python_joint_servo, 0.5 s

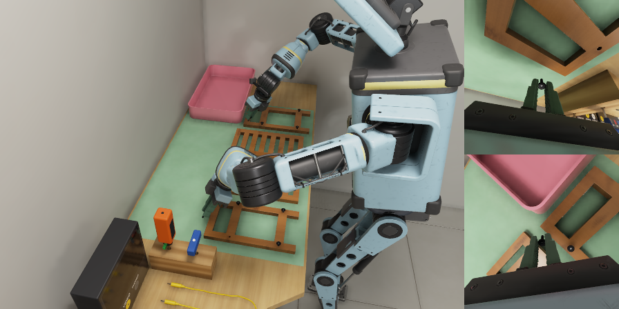R joints 99 49 -121 101 52 -53 -78, 505 -309 72, 38 -9 -92, -47 -87 -11, 14. L joints 96 39 -120 103 -136 70 111, 492 274 66, 41 29 -86, -47 88 7, 14. Torso joints 499. Base. Camera 163 1034 992, 23 -73 -64, -95 -30 0
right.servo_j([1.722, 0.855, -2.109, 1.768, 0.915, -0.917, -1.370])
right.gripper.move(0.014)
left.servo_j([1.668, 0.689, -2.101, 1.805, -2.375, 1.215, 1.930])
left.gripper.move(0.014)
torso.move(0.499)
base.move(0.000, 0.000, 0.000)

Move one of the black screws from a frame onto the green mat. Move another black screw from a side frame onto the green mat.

right.servo_j([1.629, 0.562, -2.108, 1.556, 0.545, -0.849, -1.309])
right.gripper.move(0.008)
left.servo_j([1.532, 0.422, -2.104, 1.512, -2.590, 1.404, 2.279])
left.gripper.move(0.007)
